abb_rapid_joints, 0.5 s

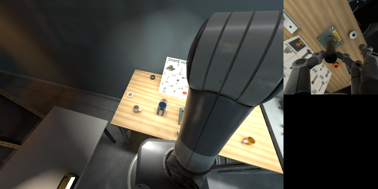R joints -53 13 -85 131 2 58 172, 387 -163 1003, 0 0 -100, -64 77 1, 28, tips 0 -27 175, 30 95 176, 0 24 178, -30 99 175. Torso joints 747. Base. Head 4 55. Camera 13 161 1606, 58 4 -82, 7 -100 0
MoveAbsJ [-53.1,13.2,-85.0,131.1,1.9,57.7,171.6], vmax, fine, tool0;
g_MoveTo 28.4;
Set_thumb [0.0,-27.3,175.2];
Set_index [30.3,95.1,176.0];
Set_middle [0.0,24.4,177.7];
Set_ring [-30.3,99.2,174.9];
Set_torso [747.4];
Set_base [0.0,0.0,0.0];
Set_head [4.2,54.7];

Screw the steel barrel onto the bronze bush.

MoveAbsJ [-54.7,15.5,-87.6,131.2,4.7,58.4,172.1], vmax, fine, tool0;
g_MoveTo 13.8;
Set_thumb [0.0,-5.4,166.5];
Set_index [30.3,94.8,176.1];
Set_middle [0.0,-8.8,162.9];
Set_ring [-30.3,99.1,175.0];
Set_base [-0.1,0.0,0.0];
